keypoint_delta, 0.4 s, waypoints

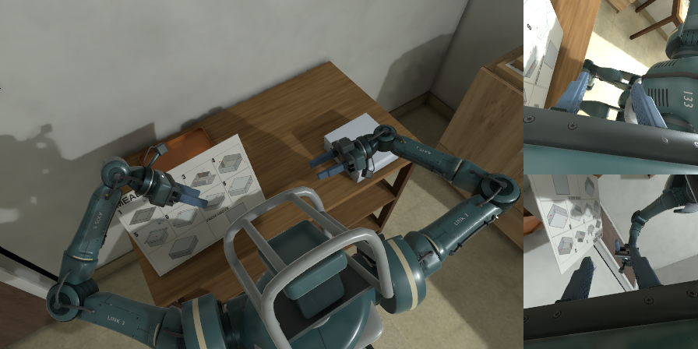R 95 821 548, -92 16 -35, 29 -33 -90, 50. L -220 755 431, 75 66 2, 47 -51 -72, 60. Base. Camera 1075, -6 83 55, 100 8 0

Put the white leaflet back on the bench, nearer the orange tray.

done
